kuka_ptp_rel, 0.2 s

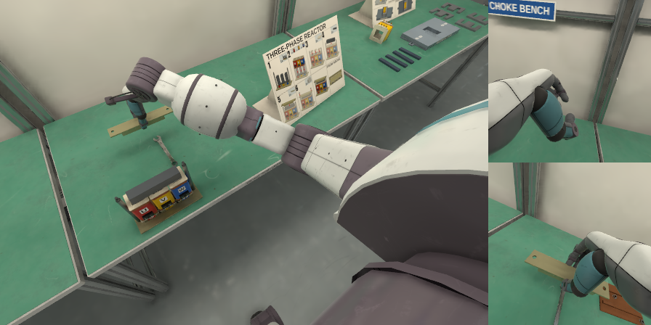R joints 52 24 -39 93 22 -73 45, 799 -84 906, 3 17 -99, 100 -6 2, 34, tips 21 31 153, 30 85 155, 6 86 154. L joints 99 83 -98 103 36 -14 100, 758 480 1144, 52 -52 -67, -84 -43 -32, 18, tips 24 -31 134, 25 -86 135, 8 -54 93. Torso joints 536. Base. Camera 127 -41 1501, 45 -32 -83, -58 -82 0

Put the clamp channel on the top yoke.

R: PTP_REL {A1 -2.58, A2 1.67, A3 0.10, A4 8.97, A5 -0.54, A6 -5.19, A7 2.75}
R: GRIP(19.2)
L: PTP_REL {A1 0.08, A2 0.03, A3 -0.01, A4 0.01, A5 0.11, A6 0.01, A7 -0.10}
L: GRIP(18.5)
